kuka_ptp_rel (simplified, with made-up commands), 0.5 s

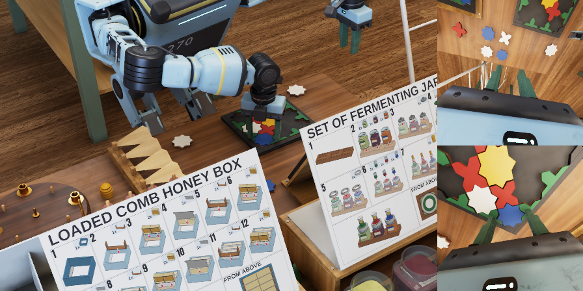R joints 130 19 -107 96 -82 76 129, 499 -54 33, -1 -1 -100, 81 59 -1, 64. L joints 138 32 -87 81 103 -105 -46, 563 193 240, 0 1 -100, -99 13 0, 34. Torso joints 359. Base. Camera 1609 -983 1132, -65 45 -62, 61 79 -6

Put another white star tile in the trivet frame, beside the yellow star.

R: PTP_REL {A1 3.82, A2 12.66, A3 -1.12, A4 18.37, A5 -1.60, A6 -0.04, A7 -1.59}
R: GRIP(69.4)
L: PTP_REL {A1 -0.32, A2 0.06, A3 -0.13, A4 0.07, A5 -0.11, A6 0.23, A7 -0.05}
SET_torso({t1 2.1})
